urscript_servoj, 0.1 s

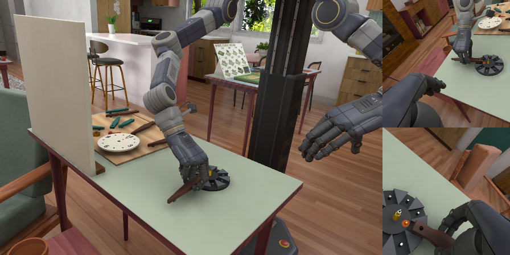R joints -2 62 -88 36 109 -50 -71, 531 91 814, 0 1 -100, -4 100 1, 22, tips 15 27 125, 24 64 125, 6 65 125, -10 41 57, -21 40 52. L joints 85 59 -72 85 93 -86 -41, 420 370 984, -16 -20 -97, -77 64 0, 96, tips 15 12 123, 21 -106 124, 4 -106 125, -13 -107 122, -28 -104 102. Torso joints 644. Base. Camera 1006 496 1217, -70 -62 -37, -68 73 6
servoj([-0.0303, 1.0846, -1.5282, 0.6263, 1.9026, -0.8806, -1.2464]) # right
rq_move(198) # right
set_thumb([0.015, 0.027, 0.125]) # right
set_index([0.024, 0.064, 0.125]) # right
set_middle([0.006, 0.065, 0.125]) # right
set_ring([-0.010, 0.041, 0.057]) # right
set_little([-0.021, 0.040, 0.052]) # right
servoj([1.4818, 1.0287, -1.2484, 1.4808, 1.6188, -1.5074, -0.7134]) # left
rq_move(0) # left
set_thumb([0.015, 0.012, 0.123]) # left
set_index([0.021, -0.106, 0.124]) # left
set_middle([0.004, -0.106, 0.125]) # left
set_ring([-0.013, -0.107, 0.122]) # left
set_little([-0.028, -0.104, 0.102]) # left
set_torso([0.644])
set_base([0.000, 0.000, 0.0000])

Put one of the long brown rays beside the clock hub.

servoj([0.0018, 1.0354, -1.4706, 0.6249, 1.9389, -0.8710, -1.3397]) # right
rq_move(236) # right
set_thumb([0.016, 0.043, 0.121]) # right
set_index([0.023, 0.055, 0.123]) # right
set_middle([0.006, 0.058, 0.123]) # right
set_ring([-0.010, 0.043, 0.056]) # right
set_little([-0.021, 0.041, 0.052]) # right
servoj([1.4817, 1.0290, -1.2484, 1.4824, 1.6185, -1.5073, -0.7120]) # left
set_base([0.000, 0.000, 0.0001])
